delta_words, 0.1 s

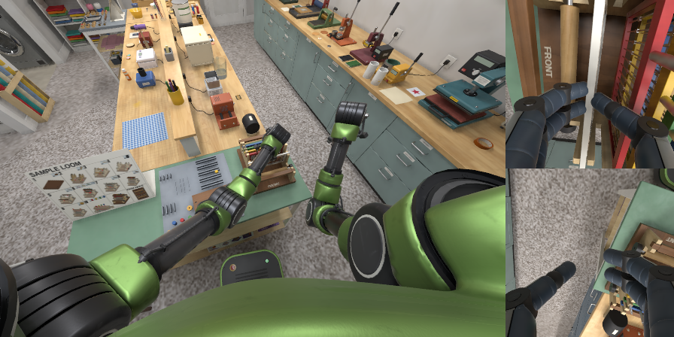R 371 573 505, 6 98 17, -74 15 -65, 30, tips 0 -24 146, 12 23 147, -12 23 147. L 87 734 517, 3 100 -6, -31 6 95, 1, tips 0 9 144, 12 -9 146, -12 -9 146. Base. Camera 899, 0 85 52, 100 0 0

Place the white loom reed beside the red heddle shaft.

R right 0 close 1t500500500i500500500m500500500 L right 1 down 6 tipaway 3 tipleft 1 close 1t500473484i500524487m500524487 B500500500
